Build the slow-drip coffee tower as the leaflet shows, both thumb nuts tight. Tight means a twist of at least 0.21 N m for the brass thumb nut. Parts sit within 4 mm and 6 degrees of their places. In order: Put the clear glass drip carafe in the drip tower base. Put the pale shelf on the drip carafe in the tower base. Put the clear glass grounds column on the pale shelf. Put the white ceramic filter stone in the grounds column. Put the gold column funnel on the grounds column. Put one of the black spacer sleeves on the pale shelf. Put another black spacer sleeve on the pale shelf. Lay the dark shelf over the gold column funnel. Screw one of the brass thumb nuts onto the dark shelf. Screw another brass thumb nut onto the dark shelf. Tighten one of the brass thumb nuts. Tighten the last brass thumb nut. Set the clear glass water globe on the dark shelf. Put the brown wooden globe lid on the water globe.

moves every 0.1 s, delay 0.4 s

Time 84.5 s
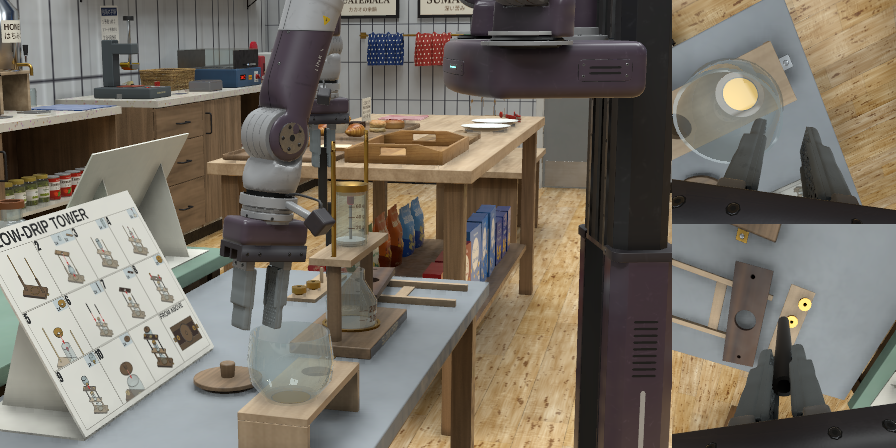C510 R493560761500600500403500475016e506434755 L472587561488599492421486440034e506469586

R504461458499492500500
R503462458499493499500
R503462458499493499500
R503462457498493500500
R504463456498493500500
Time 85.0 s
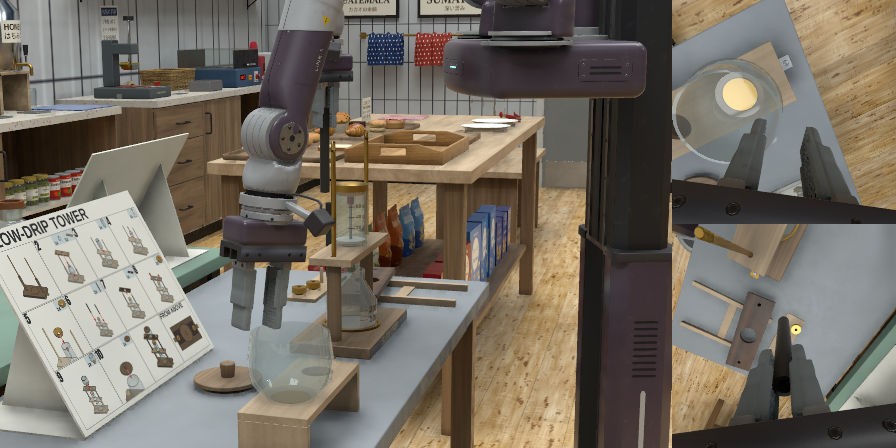C510 R494539739500600501408500461016e517415735 L472587561488599492421486440034e506469586

R503464456499493499500
R503465455499493499500
R503467454499493499500
R503469453499492499500
R504472451498492500500
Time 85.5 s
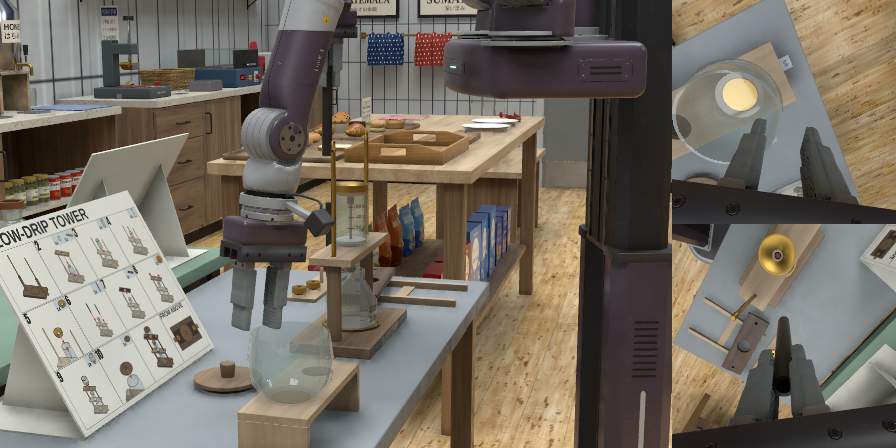C510 R496519716500600501414501450016e534404722 L472587561488599492421486440034e506469586

R504476450498493500500
R504485454499494499500
R503495459499495499500
R502505466499495500500
R502513475499496500500
